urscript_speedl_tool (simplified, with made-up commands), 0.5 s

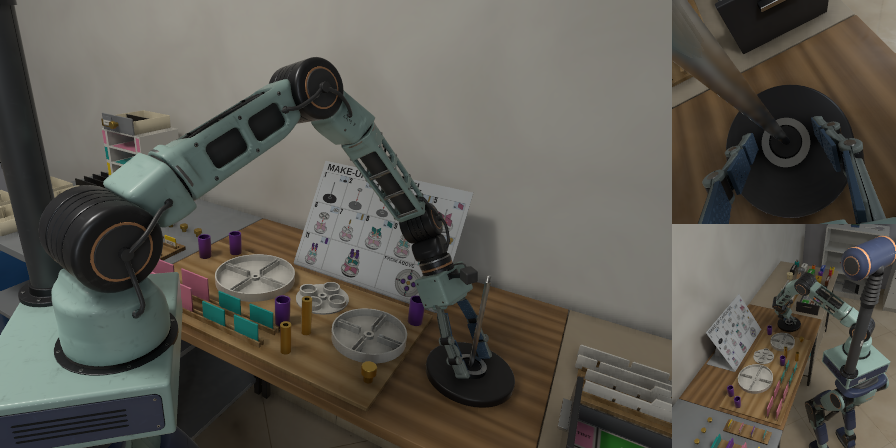R 293 597 733, 39 83 -39, -70 -1 -71, 74. Base. Camera 639, 2 40 91, 100 -5 0

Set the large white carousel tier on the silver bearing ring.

speedl(in_tool([0.026, 0.001, -0.111, 0.00, -0.01, -0.01]), a=5)
rq_move(118)
set_base([0.000, 0.000, 0.000])
